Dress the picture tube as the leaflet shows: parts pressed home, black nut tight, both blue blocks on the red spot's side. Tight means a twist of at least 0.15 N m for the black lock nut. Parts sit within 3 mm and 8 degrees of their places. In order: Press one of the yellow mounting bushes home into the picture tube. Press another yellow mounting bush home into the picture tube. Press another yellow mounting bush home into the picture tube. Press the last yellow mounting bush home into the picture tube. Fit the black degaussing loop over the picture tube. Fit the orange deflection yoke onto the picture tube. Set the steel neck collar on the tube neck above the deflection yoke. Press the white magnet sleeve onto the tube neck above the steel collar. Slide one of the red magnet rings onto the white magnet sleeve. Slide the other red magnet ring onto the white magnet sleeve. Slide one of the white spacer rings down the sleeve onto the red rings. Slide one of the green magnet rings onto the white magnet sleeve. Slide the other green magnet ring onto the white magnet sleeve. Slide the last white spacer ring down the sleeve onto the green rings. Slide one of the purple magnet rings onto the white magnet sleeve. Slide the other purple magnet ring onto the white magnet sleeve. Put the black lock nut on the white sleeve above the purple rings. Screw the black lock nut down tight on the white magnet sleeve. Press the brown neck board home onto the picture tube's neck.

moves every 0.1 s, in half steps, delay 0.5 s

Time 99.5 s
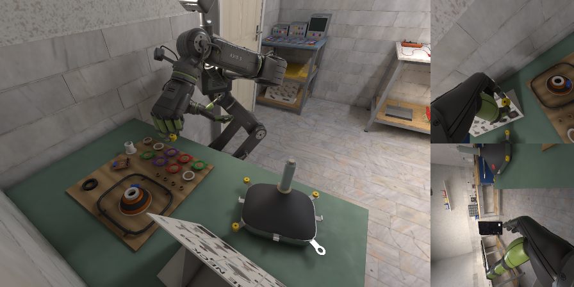C538 R505619474592466519537559429096t515488623i521606624m504606625r487607622l472604602e420632552 L468574355500600500553500585008t515471624i516441625m506455563r489457556l478458551e539555416

hold
L496498501
hold
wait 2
B498503504
B492511516
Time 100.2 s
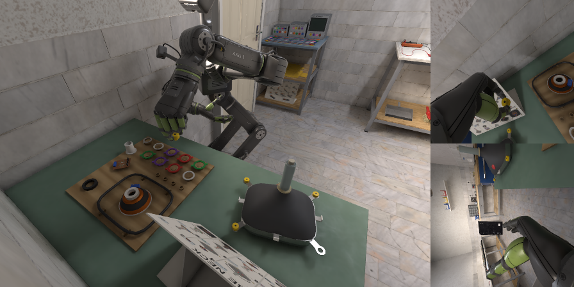C538 R505619474592466519537559429096t515488623i521606624m504606625r487607622l472604602e420632552 L468574355500600500553500585008t515471624i516441625m506455563r489457556l478458551e539555416

B483522533
B474532549
Lt503485496 B468538560
B466541564
L499494506500502502500 B466540563
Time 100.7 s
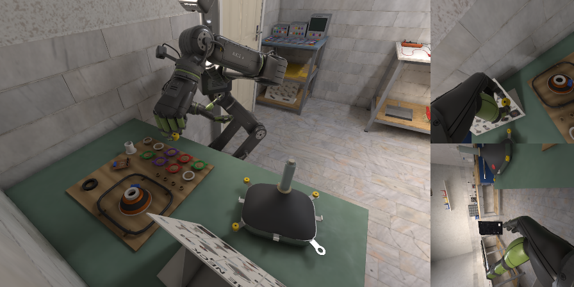C538 R507619473591465521539559429096t515488623i521606624m504606625r487607622l472604602e421632549 L472574354501600500551500586008t515471624i516441625m506455563r489457556l478458551e543555415

B470536557
B476529546
B484519531
L490498503 B493508513
hold
